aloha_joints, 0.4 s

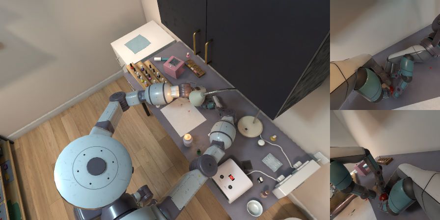R joints 93 -10 -70 22 132 -56 -22, 826 328 15, -58 68 -45, 76 65 -1, 12, tips 22 36 154, 23 80 155, 9 56 79. L joints 75 51 -47 99 37 -72 48, 818 335 58, 0 0 -100, -99 -17 0, 6, tips 22 -43 153, 34 -68 155, 9 -71 154. Torso joints 392. Base. Camera 316 -329 1339, 17 50 -85, 83 -54 -16
[1.314, 0.891, -0.823, 1.731, 0.652, -1.260, 0.839, 0.05, 0.022, -0.043, 0.153, 0.034, -0.068, 0.155, 0.009, -0.071, 0.154, 1.625, -0.170, -1.220, 0.382, 2.310, -0.969, -0.383, 0.10, 0.022, 0.036, 0.154, 0.023, 0.080, 0.155, 0.009, 0.056, 0.079, 0.392, 0.000, 0.000, 0.000]

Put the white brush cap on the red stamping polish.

[1.314, 0.891, -0.824, 1.731, 0.653, -1.260, 0.839, 0.00, 0.023, -0.057, 0.150, 0.033, -0.064, 0.153, 0.009, -0.065, 0.152, 1.625, -0.171, -1.220, 0.379, 2.310, -0.970, -0.384, 0.00, 0.022, 0.042, 0.152, 0.024, 0.072, 0.153, 0.009, 0.056, 0.080, 0.391, 0.000, 0.000, 0.000]
